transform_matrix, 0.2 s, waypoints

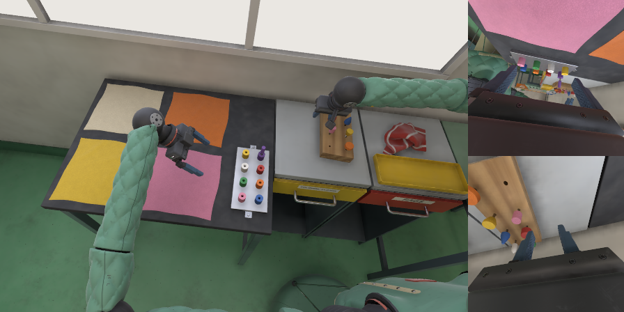R 739 50 975, 33 -10 -94, 30 95 1, 47. L 631 516 963, -22 -67 -70, 95 -31 0, 110. Base. Camera 196 549 1709, 49 -16 -86, -19 -98 7
right matrix: -0.893 0.304 0.332 0.739 0.287 0.953 -0.100 0.050 -0.347 0.006 -0.938 0.975; gripper: 0.047
left matrix: 0.217 0.951 -0.221 0.631 0.670 -0.310 -0.675 0.516 -0.710 -0.002 -0.704 0.963; gripper: 0.110
base: 0.000 0.000 0.000

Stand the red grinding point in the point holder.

right matrix: -0.892 0.306 0.332 0.754 0.288 0.952 -0.103 0.008 -0.348 0.003 -0.938 0.972
